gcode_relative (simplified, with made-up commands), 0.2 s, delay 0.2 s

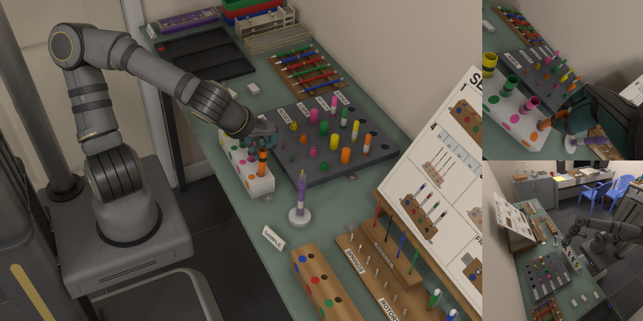R 361 -58 87, -1 0 -100, 100 1 -1, 5, tips 12 28 105, 13 53 106, 6 37 56. Base. Camera 57 -767 872, 24 65 -72, 92 -38 -4

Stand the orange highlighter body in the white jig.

G91 G1 X0.2 Y-0.2 Z-3.7 A0.0 B0.0 C0.0 S0.0
